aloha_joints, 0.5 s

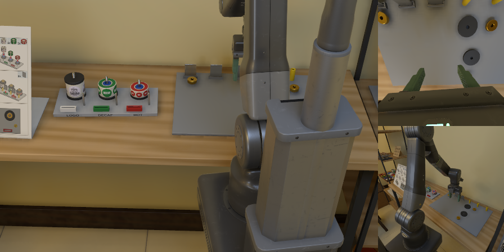R joints 0 29 104 1 48 5, 456 -65 121, 0 1 -100, -11 -99 -1, 74. Torso joints 442. Base. Camera -807 298 975, 77 -12 -62, -14 -99 1
[0.006, 0.499, 1.808, 0.015, 0.830, 0.094, 0.67, 0.442, 0.000, 0.000, 0.000]

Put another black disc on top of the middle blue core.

[0.257, 0.634, 1.828, 0.006, 0.676, -0.151, 0.67, 0.442, 0.000, 0.000, 0.000]
